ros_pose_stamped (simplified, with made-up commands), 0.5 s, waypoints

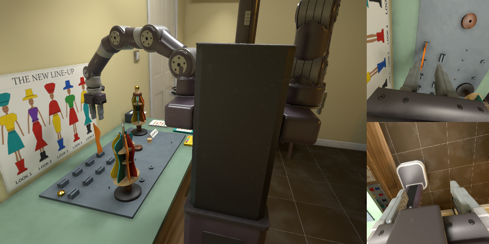R 304 -278 350, 0 0 -100, 0 -100 0, 94. L 202 691 239, -1 -1 -100, 0 -100 1, 32. Base. Camera -712 -6 621, 90 24 -35, 26 -96 2
right_pose: {position: {x: 0.3041, y: -0.2782, z: 0.3503}, orientation: {x: 1.000, y: 0.000, z: -0.001, w: 0.000}}
right_gripper: {position: 0.0940}
left_pose: {position: {x: 0.2015, y: 0.6915, z: 0.2390}, orientation: {x: 1.000, y: -0.001, z: -0.003, w: 0.006}}
left_gripper: {position: 0.0322}
base: {forward: 0.0000, left: 0.0000, turn_left: 0.000}

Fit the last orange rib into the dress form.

right_pose: {position: {x: 0.3040, y: -0.2788, z: 0.3501}, orientation: {x: 1.000, y: 0.000, z: -0.001, w: 0.000}}
left_pose: {position: {x: 0.2059, y: 0.6967, z: 0.2329}, orientation: {x: 1.000, y: -0.001, z: -0.001, w: 0.002}}
